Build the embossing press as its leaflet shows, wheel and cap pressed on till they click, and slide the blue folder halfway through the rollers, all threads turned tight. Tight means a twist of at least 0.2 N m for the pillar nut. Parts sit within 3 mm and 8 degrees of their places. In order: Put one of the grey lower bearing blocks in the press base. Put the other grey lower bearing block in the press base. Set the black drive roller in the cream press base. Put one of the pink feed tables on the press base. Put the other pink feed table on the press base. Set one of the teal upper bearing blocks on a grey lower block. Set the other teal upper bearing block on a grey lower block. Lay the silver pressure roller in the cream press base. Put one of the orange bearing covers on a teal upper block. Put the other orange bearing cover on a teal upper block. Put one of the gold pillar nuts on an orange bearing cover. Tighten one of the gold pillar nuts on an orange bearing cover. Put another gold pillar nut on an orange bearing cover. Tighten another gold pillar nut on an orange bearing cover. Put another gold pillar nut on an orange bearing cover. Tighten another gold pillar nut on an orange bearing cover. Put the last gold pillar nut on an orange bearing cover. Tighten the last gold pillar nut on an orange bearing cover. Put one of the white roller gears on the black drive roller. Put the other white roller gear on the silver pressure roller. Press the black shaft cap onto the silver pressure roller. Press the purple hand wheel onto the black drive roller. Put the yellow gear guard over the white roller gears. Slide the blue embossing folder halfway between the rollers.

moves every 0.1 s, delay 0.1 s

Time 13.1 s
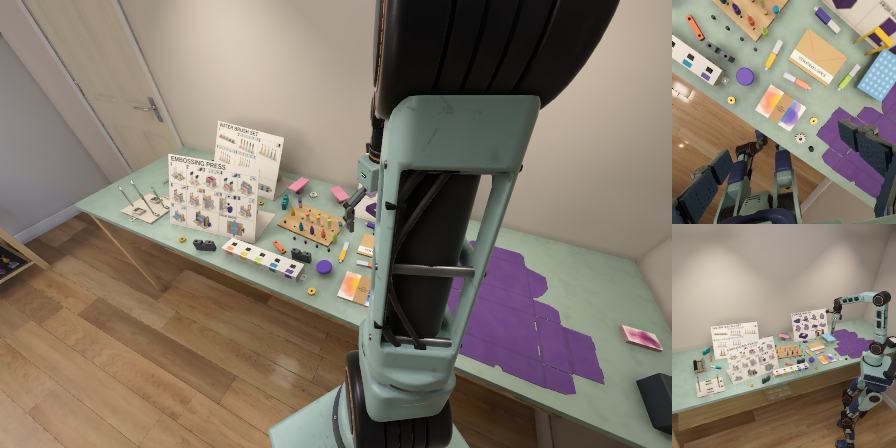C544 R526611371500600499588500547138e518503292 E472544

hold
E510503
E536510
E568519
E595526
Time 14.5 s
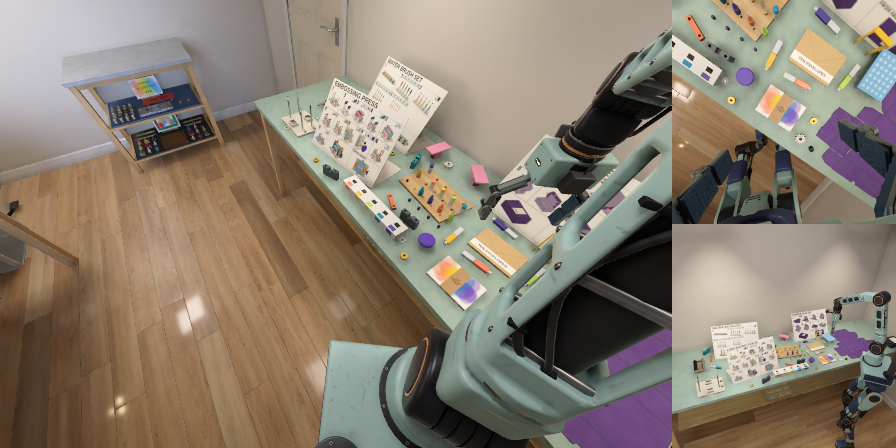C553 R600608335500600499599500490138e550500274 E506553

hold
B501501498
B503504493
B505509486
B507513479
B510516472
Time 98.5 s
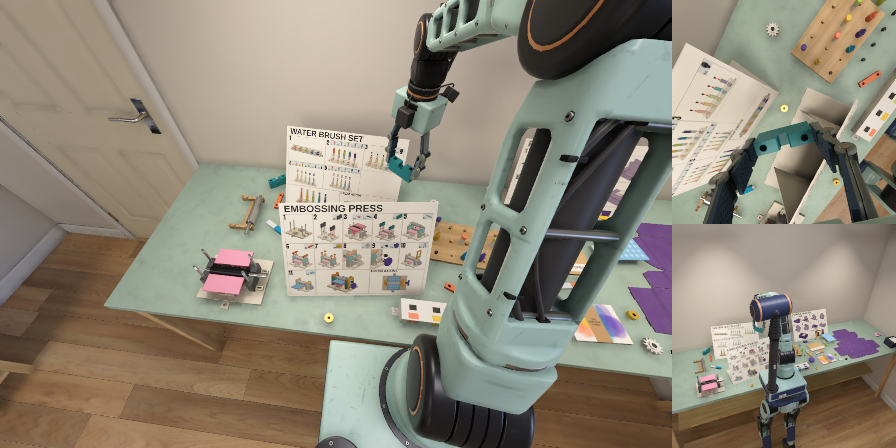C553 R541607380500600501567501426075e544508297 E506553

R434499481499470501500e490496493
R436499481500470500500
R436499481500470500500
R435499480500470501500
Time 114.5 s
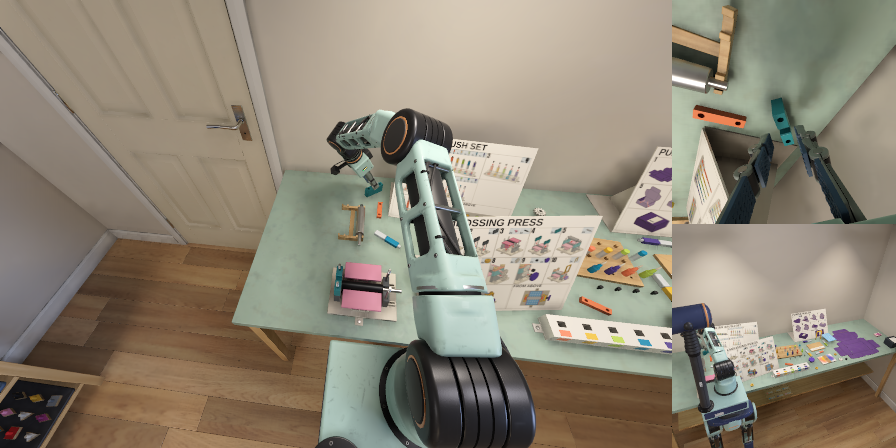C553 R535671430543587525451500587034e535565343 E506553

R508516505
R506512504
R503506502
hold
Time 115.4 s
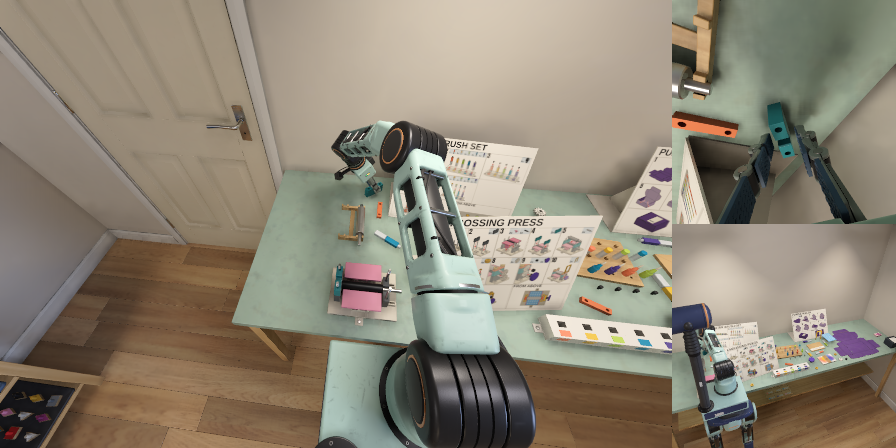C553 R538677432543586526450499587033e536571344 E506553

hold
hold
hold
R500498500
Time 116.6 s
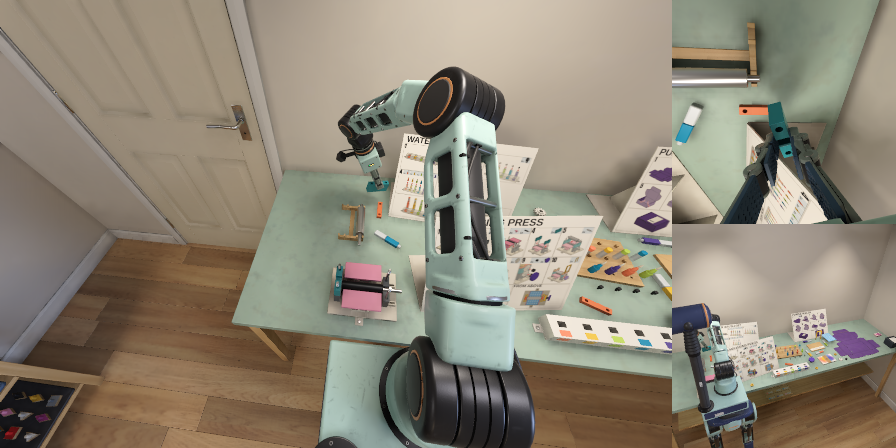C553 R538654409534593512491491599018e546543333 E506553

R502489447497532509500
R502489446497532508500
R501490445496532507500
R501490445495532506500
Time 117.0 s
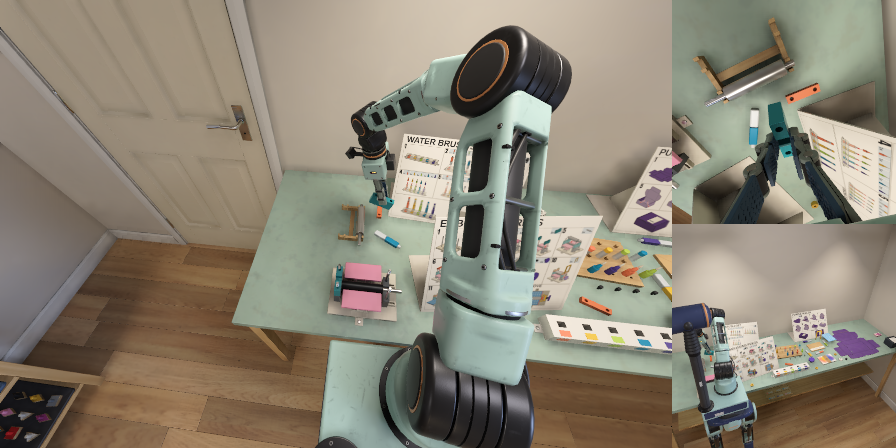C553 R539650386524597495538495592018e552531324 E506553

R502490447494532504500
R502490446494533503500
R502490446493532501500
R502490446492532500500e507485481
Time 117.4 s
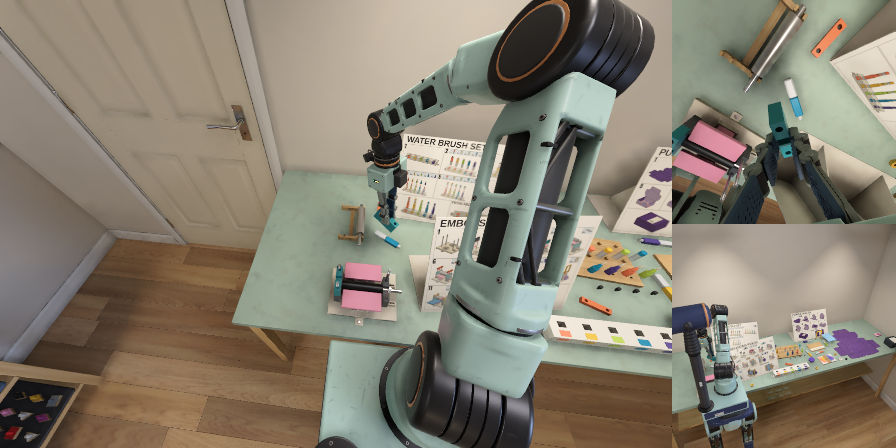C553 R540646366515597481572503569018e554523317 E506553

R501490447491532499500
R502490446490532498500
R502490447489531497500
R501490448489530496500
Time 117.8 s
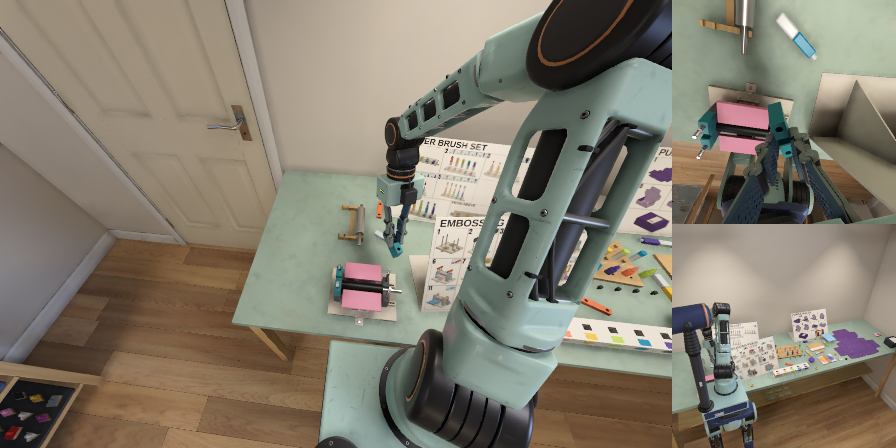C553 R541642342504593464596506528018e556516307 E506553

R501492453489526495500
R501496458490523495500
R501505474493515497500
R500512489496506499500
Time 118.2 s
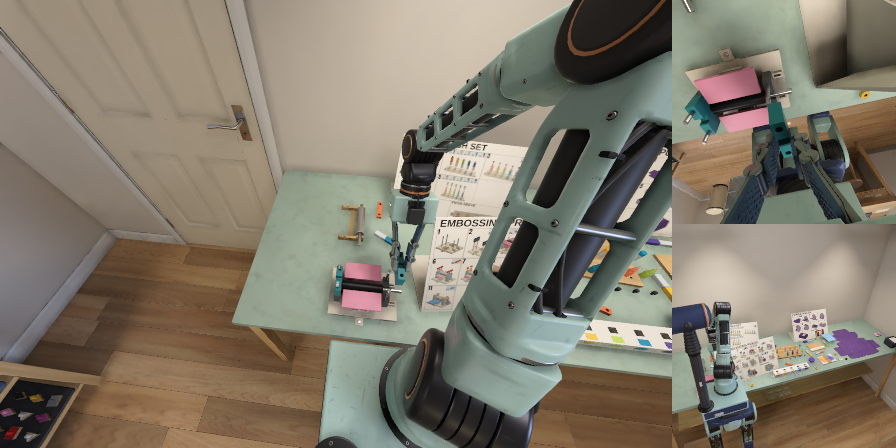C553 R542640323494587452599500489018e556512301 E506553

R500510497
R500504500500500499500
hold
hold
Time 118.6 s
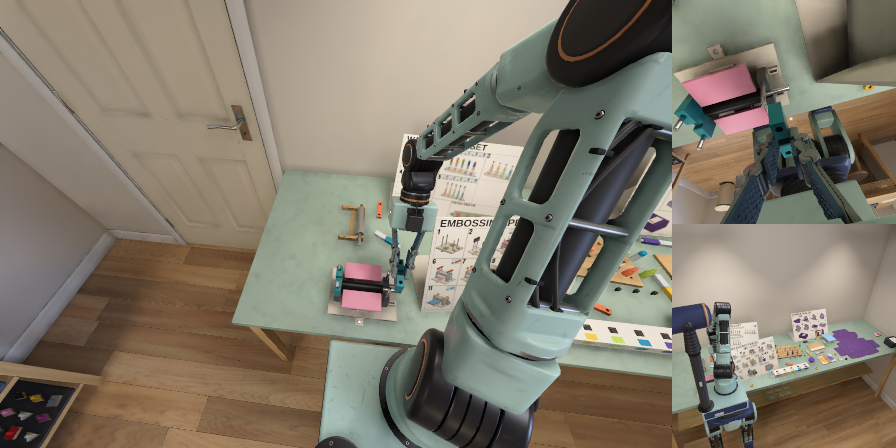C553 R542643322495587450599499488018e556513303 E506553

hold
R498500501
R496501501
R495502501
R494502501
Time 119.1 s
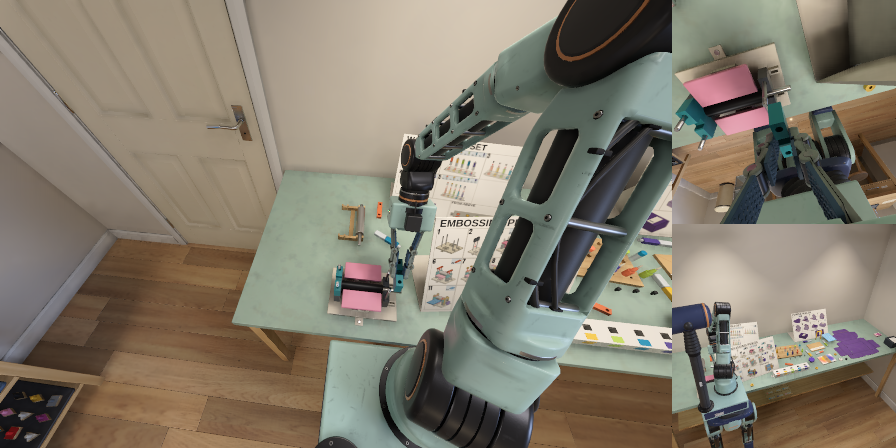C553 R541643322495587450599499488018e556513303 E506553

R494501502
R495501502
R495502501
R496502501
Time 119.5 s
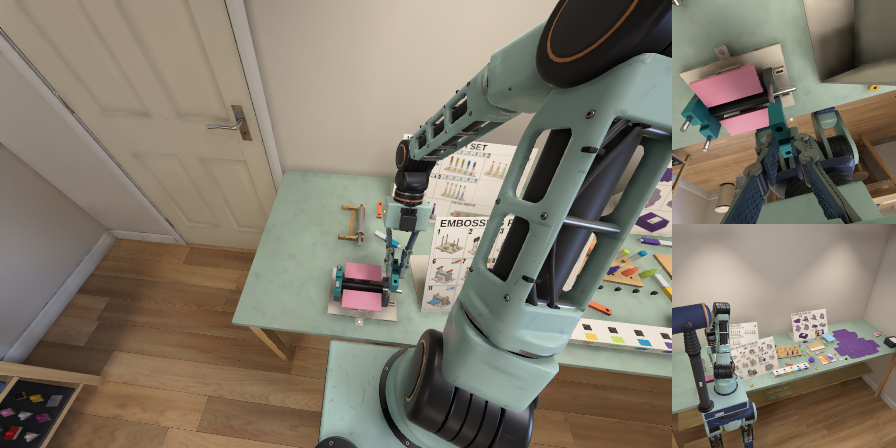C553 R538644323495587450599499488018e555514305 E506553

R498502501
R500503500
R501504500
R500505500
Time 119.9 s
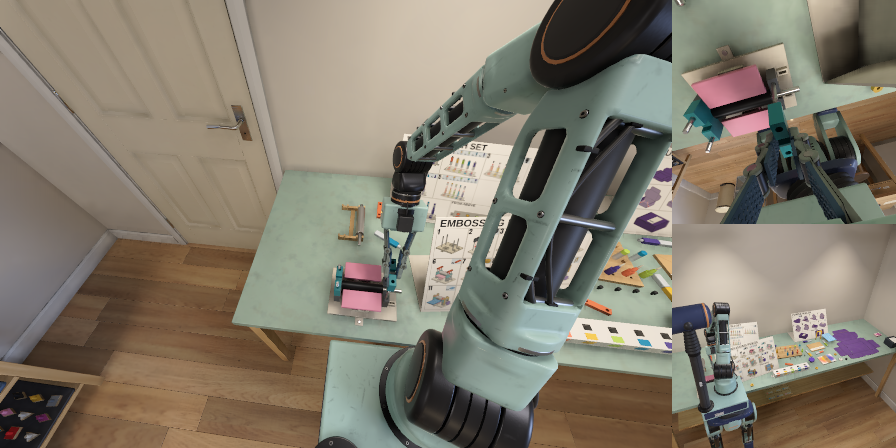C553 R537645323495587450599499488018e555515306 E506553

R500505500500499500500
R500503500
R500501500
hold
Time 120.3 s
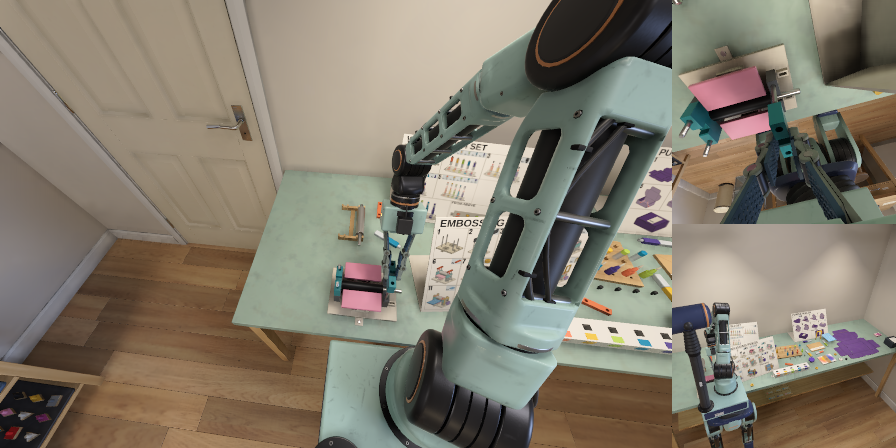C553 R537647323495587450599499489018e556516307 E506553

hold
R500510500
R500520500
R501527500
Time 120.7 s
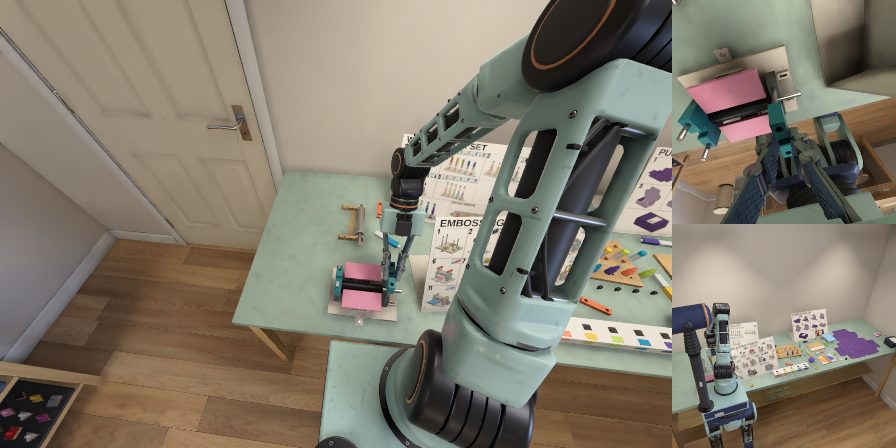C553 R537650323495587450599499489018e556517309 E506553

R501529500e507519519
R500525500
R500517500
R500508500
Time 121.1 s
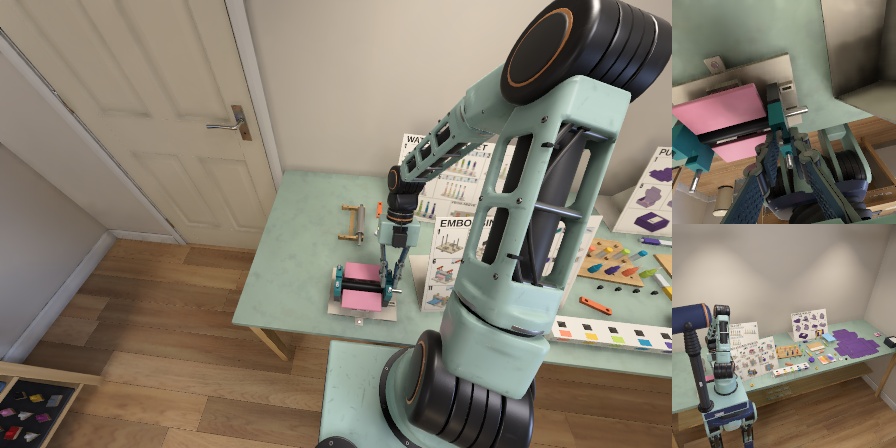C553 R537661323495586450599500489018e558524316 E506553

hold
hold
R500500500500500500500
hold
hold
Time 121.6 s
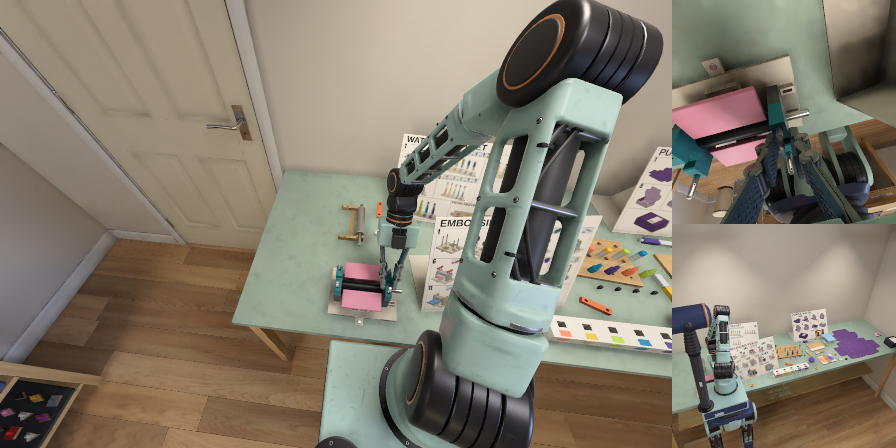C553 R538663323495586450599499489018e558526318 E506553

hold
R500500500500500500510
hold
hold
hold
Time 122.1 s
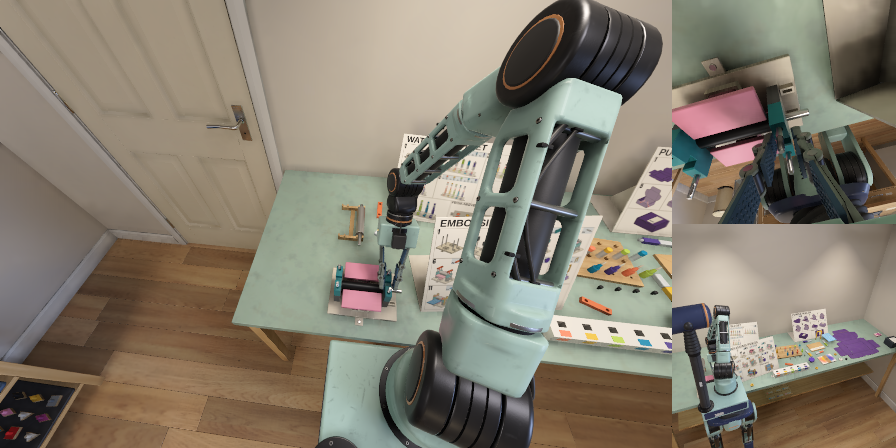C553 R538663323495586450599499489028e558526318 E506553

hold
hold
R500490500501500500514
R499478501
R494466507501500500500
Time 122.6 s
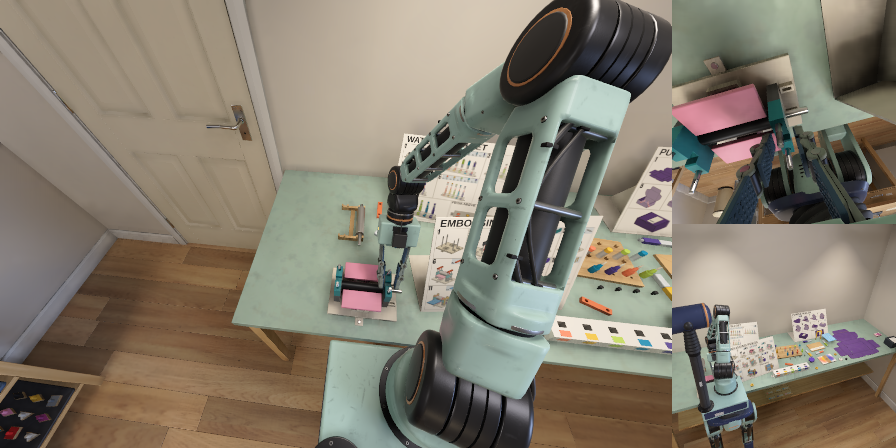C553 R537659323495587450599499489035e558524316 E506553

R487461515502500500500
R476468529506501499500
R465479540508501499500
R459489546509500499500
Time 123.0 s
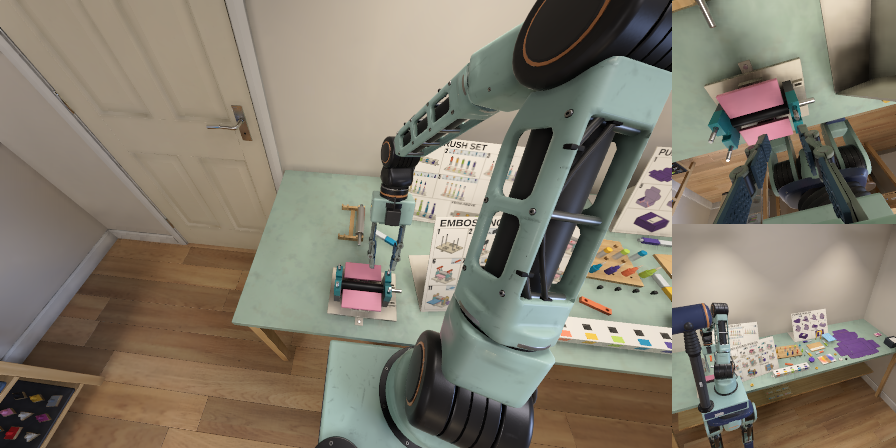C553 R530645332496590457599499488042e553516308 E506553

R459496548509500499500
R459500548510500499500
R459501548510500499500
R459501548510500500500
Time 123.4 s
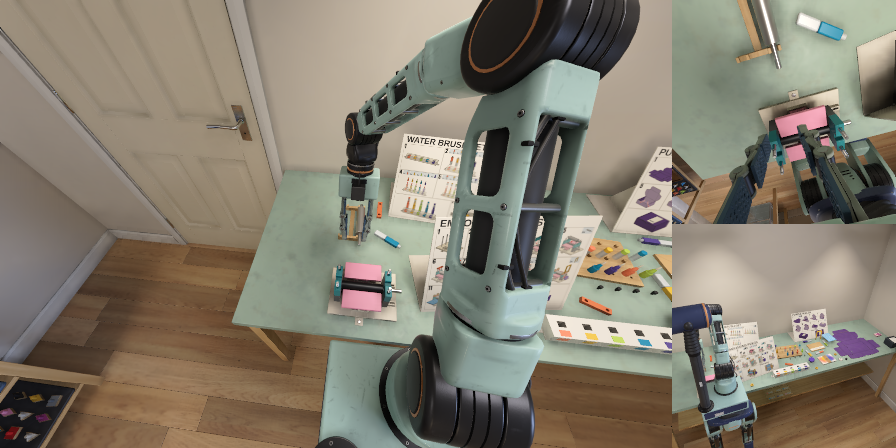C553 R511643353498595469599499489042e544519313 E506553

R459501548511500500500
R459501549511500499500e479517516
R459502549511500499500
R459506549511500500500
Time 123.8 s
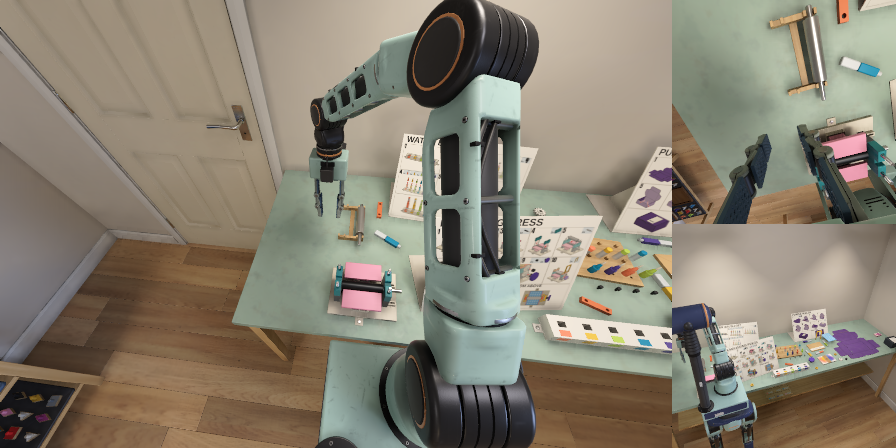C553 R493643374499599483599499489042e535526321 E506553

R460510547511500500500
R466519541510500499500
R472526534509500499500
R484527521
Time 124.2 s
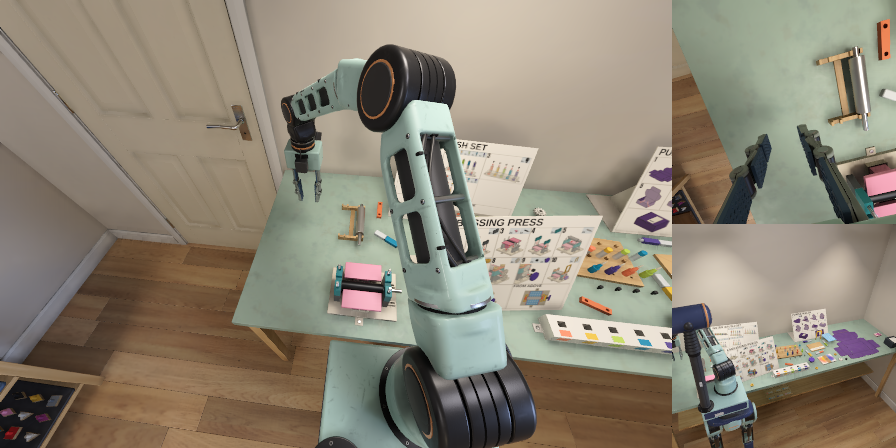C553 R477649392500600497599499488042e522537329 E506553

R494522509
R500513503
R501505501
hold
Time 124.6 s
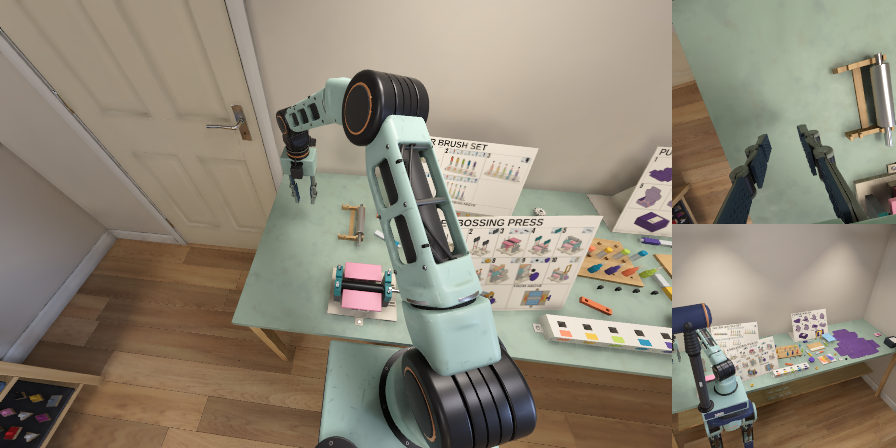C553 R474657396500600500599500488042e518545332 E506553

R501500500501500500500
hold
hold
hold
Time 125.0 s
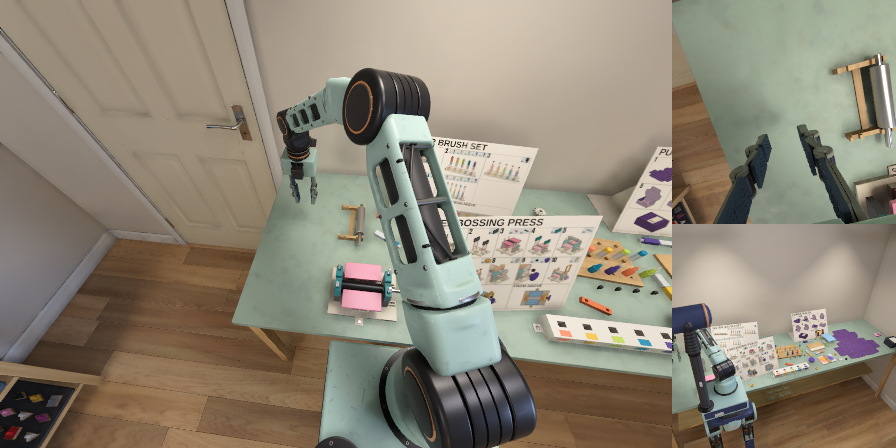C553 R474657396500600501599500488042e518544332 E506553

B500497500
B500492500
B500487500
B500482500
B500477500
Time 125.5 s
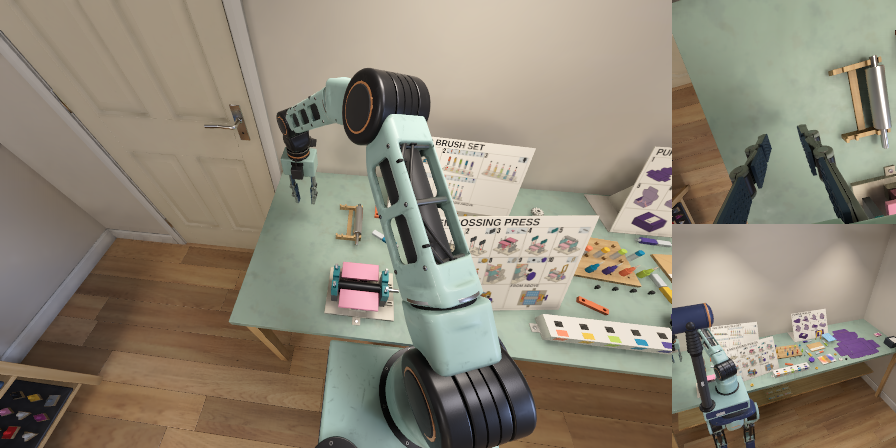C553 R474657396500600501599500488042e518544332 E506553

B500472500
B499469500
B499467500
B500466500
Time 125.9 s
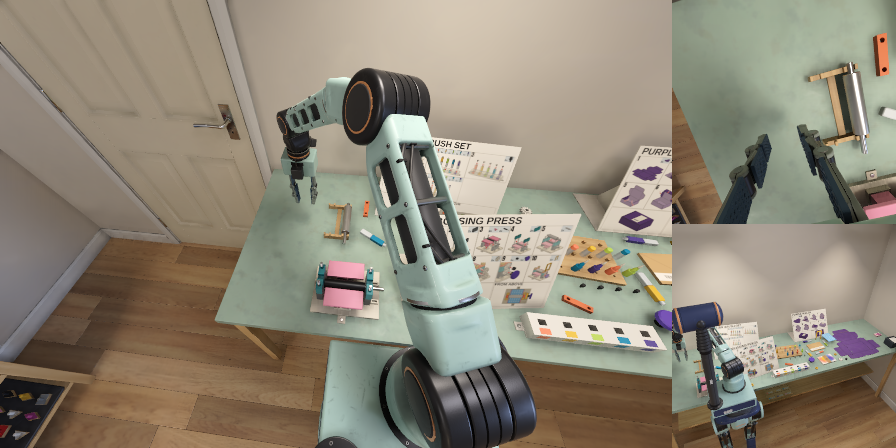C553 R474657396500600501599500488042e518544332 E506553

B500464501
B500464501
B500465500
B499467500
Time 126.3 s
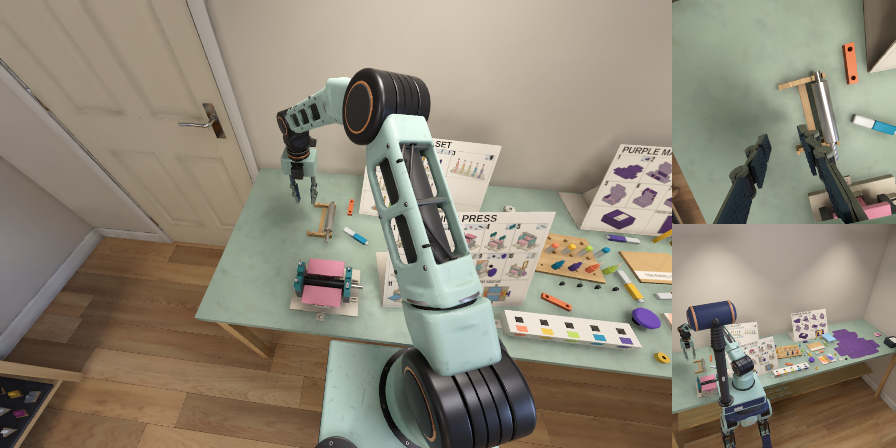C553 R474657396500600501599500488042e518544332 E506553

B499469500
B500473500
B500477500
B500481500
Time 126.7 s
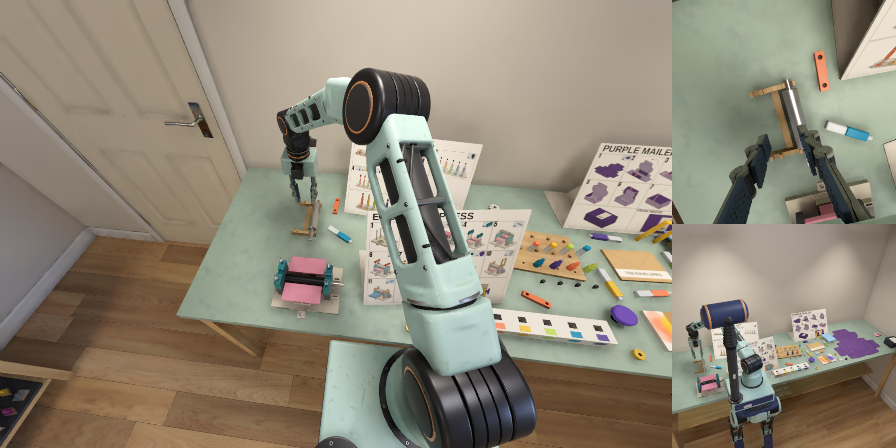C553 R474656396500600501599500488042e518544332 E506553

B500486500
B500491500
hold
hold
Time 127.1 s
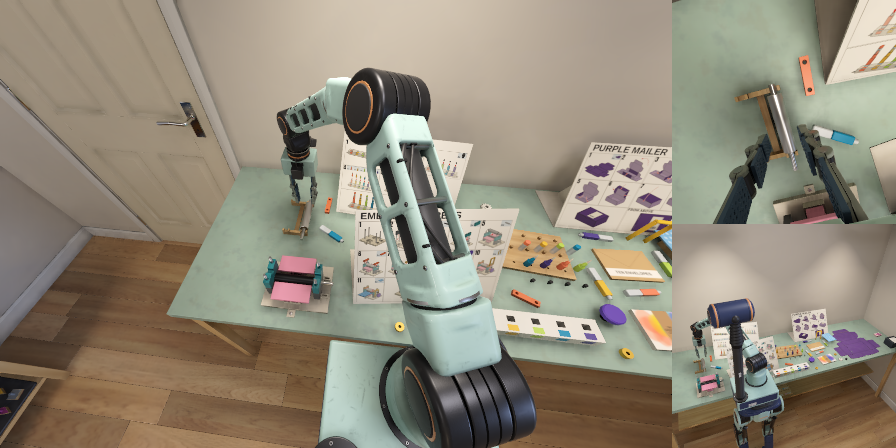C553 R474657396500600501599500488042e518544332 E506553

hold
R499510500
R499520500
R498525500
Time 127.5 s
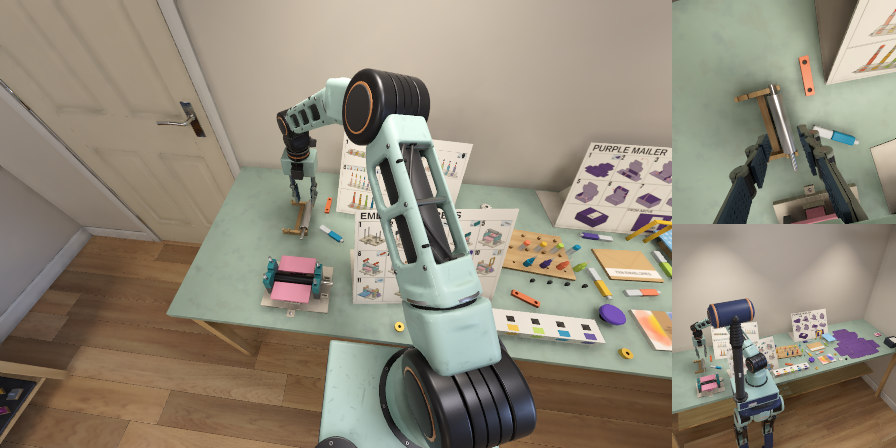C553 R474659396500600500599500488042e517547333 E506553

R499522500
R500514499
hold
hold
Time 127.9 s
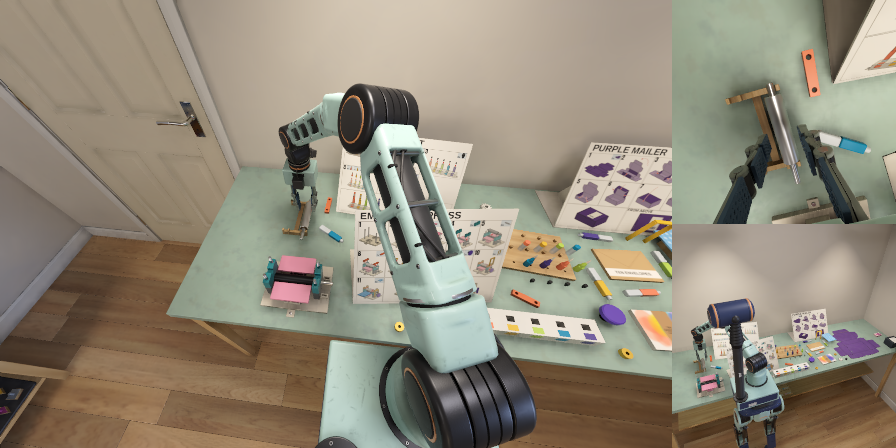C553 R474667396500600500599500488042e516550335 E506553

hold
R499506498499500500500
R497514496
R497520497
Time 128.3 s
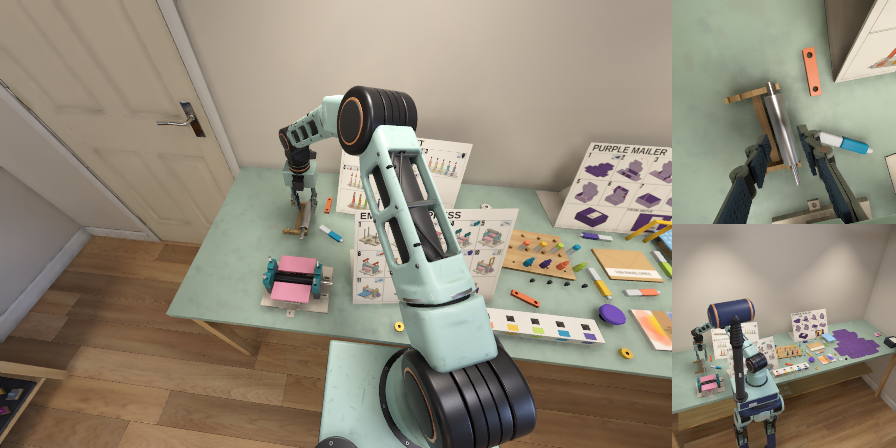C553 R473669396500600500599500488042e516551335 E506553

R499521499
R500518500
R500513500
R500507500
